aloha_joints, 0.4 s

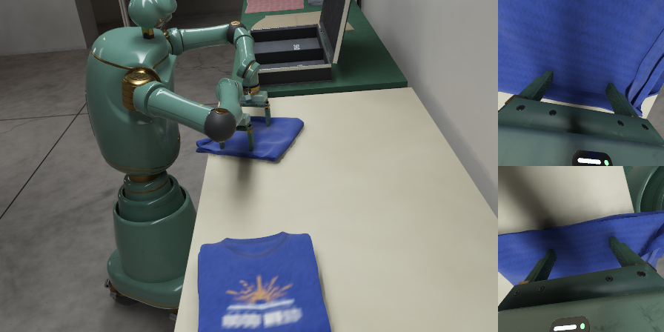R joints 92 41 -93 132 111 -107 56, 377 -139 20, 1 0 -100, -94 35 -1, 100. L joints 104 20 -102 108 114 -94 6, 447 41 21, 1 0 -100, -94 35 -1, 99. Torso joints 218. Base. Camera 456 -1730 864, -2 86 -50, 100 -3 -9
[1.808, 0.350, -1.781, 1.885, 1.981, -1.637, 0.105, 0.90, 1.611, 0.723, -1.616, 2.306, 1.929, -1.874, 0.979, 0.91, 0.218, 0.000, 0.000, 0.000]

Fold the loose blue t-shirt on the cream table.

[1.839, 0.364, -1.826, 2.008, 1.959, -1.596, 0.372, 0.91, 1.588, 0.735, -1.605, 2.305, 1.924, -1.891, 0.791, 0.91, 0.217, 0.000, 0.000, 0.000]
